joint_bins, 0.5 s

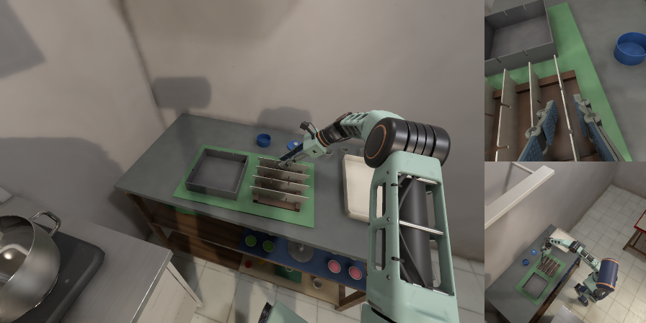R joints -15 63 4 61 41 65 67, 589 357 72, -21 60 -77, 94 33 0, 31. Torso joints 346. Base. Head 33 46. Camera -12 180 684, 58 38 -72, 55 -84 0

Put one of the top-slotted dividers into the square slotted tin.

127 130 128 128 128 126 127 0 128 128 128 128 128 128
